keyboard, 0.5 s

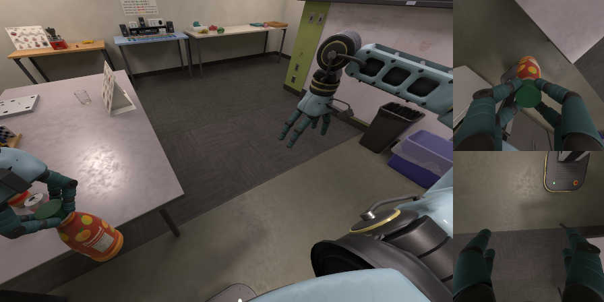R 234 310 386, 0 100 0, -90 0 -43, 112, tips 19 -66 131, 19 66 131, -19 66 131, -19 -66 131. L -308 278 128, 0 100 -1, 28 1 96, 16, tips 18 16 130, 19 -16 130, -19 -13 130, -19 12 130. Base. Camera 1425, 0 71 71, 100 0 0

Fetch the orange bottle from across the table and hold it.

R> d1 L> d1 x15 middle 0 1 0 B 0 4 -0.1
